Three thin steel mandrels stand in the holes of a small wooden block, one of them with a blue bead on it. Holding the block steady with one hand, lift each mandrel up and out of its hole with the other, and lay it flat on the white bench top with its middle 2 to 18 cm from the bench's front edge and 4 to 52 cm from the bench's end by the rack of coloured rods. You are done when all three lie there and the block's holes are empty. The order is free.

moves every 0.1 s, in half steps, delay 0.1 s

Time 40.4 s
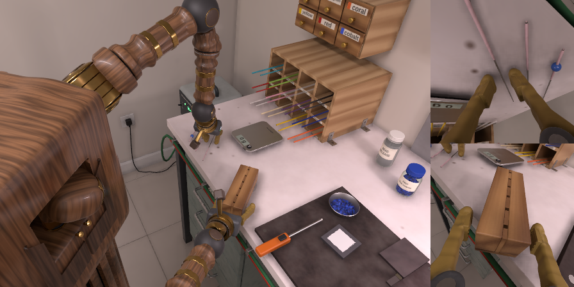C540 R518686403534537586593500463085e465634295 L500691479512589543404499528022e487566453

R480472460 L497444494478500507500
R470456438497500500500 L509432476468502511500
R463448422496500502500 L518436451462502512500
R456444418492500503500 L531450431460504514500
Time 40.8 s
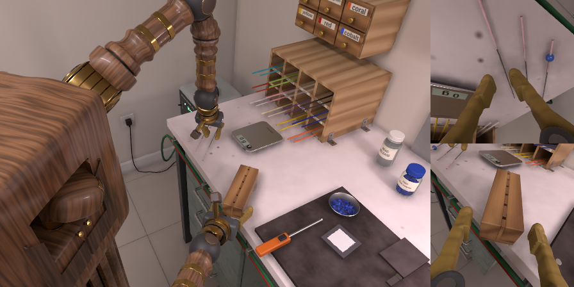C540 R514680394534538586593500463085e468629283 L501682475508596528404499529022e485555448

R451444417490500505500 L540462415458504513500
R448444417487498505500 L543470406458504513500
R450446419487498505500e518402427 L544474402457502515500
R452450428487498505500 L543474403457502515500
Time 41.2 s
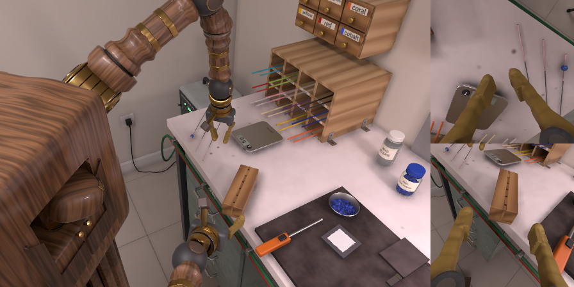C540 R506671379533545583593500463085e472615267 L509676459500600503405499532022e490550436

R459460441490500505500 L544472405457504515500
R473474462 L544472402458504513500
L544470405458504513500
L544472405458502513500
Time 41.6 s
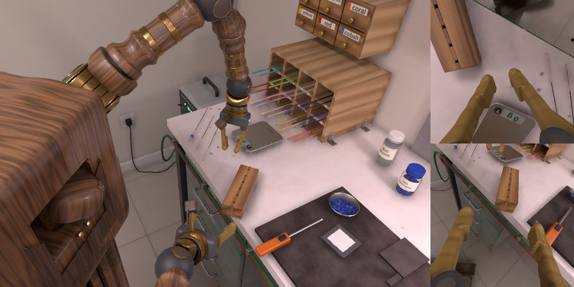C540 R501665371533549581593500463085e472605260 L517672442491597479406499534022e494551429

L544470408458502513500
L539474416461502513500
R496498502 L531476428466502510500
L518484454478502507500
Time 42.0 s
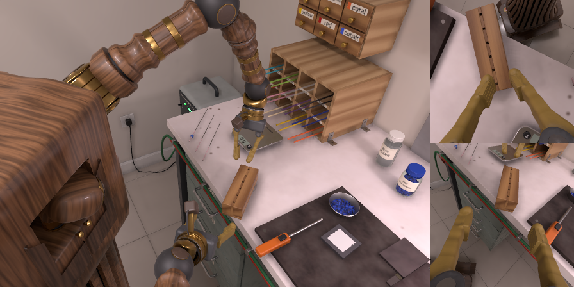C540 R501665371532549581593500463085e472605260 L525668427483589457406499535022e497554428

hold
hold
hold
hold
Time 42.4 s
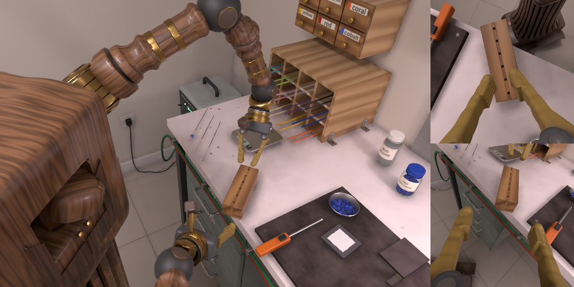C540 R501665371532549581593500463085e472605260 L526667424481586453407499536022e497555428

hold
hold
L499500501
hold
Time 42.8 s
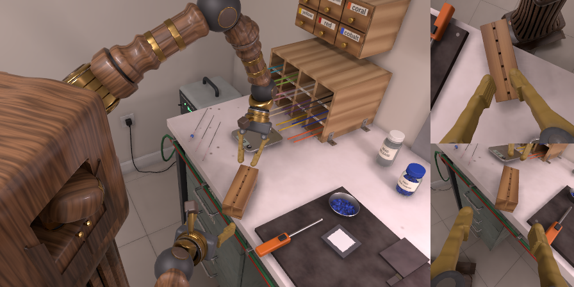C540 R501665371532549581593500463085e472605260 L526667424481586453407499536022e497555428

hold
hold
hold
L493518493500500500540
